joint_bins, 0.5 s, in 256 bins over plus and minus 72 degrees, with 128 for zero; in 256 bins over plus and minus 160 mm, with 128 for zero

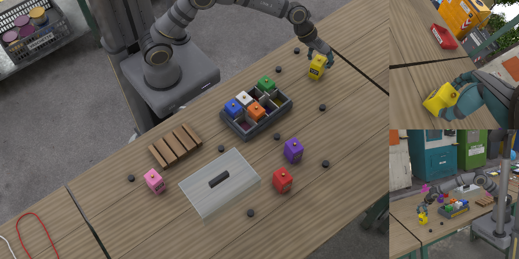R joints -73 38 -21 80 -17 36 51, 405 453 77, 0 0 -100, 94 33 0, 52, tips 13 7 104, 20 71 105, 6 71 105. Torso joints 521. Base. Camera 1025 -375 1285, -47 23 -85, 57 81 -10

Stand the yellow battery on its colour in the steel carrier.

128 128 128 128 128 128 128 123 128 134 128 128 122 128 128 122 128 128 128 128 128
